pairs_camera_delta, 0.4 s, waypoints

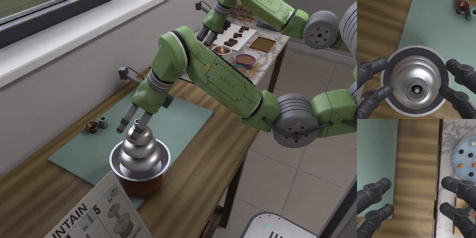R 90 -281 1169, -36 61 71, 42 -57 71, 60, tips 18 -38 147, 18 38 146, -18 38 146, -18 -38 146. L -114 8 792, -46 59 66, 27 -61 74, 69, tips 18 43 146, 18 -42 147, -18 -38 146, -18 38 145. Base. Camera 765, 5 -76 -64

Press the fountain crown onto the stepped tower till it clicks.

R: position x=+0 y=+0 z=+0 grip=+1 thumb thumb_x=+0 thumb_y=-1 thumb_z=+0 index index_x=+0 index_y=+1 index_z=+0 middle middle_x=+0 middle_y=+1 middle_z=+0 ring ring_x=+0 ring_y=+0 ring_z=+0 | L: position x=+2 y=-5 z=-5 grip=+1 thumb thumb_x=+0 thumb_y=+0 thumb_z=+0 index index_x=+0 index_y=+0 index_z=+0 middle middle_x=+0 middle_y=-4 middle_z=+1 ring ring_x=+0 ring_y=+5 ring_z=+1 | base forward=+0 left=+0 turn_left=+0.0
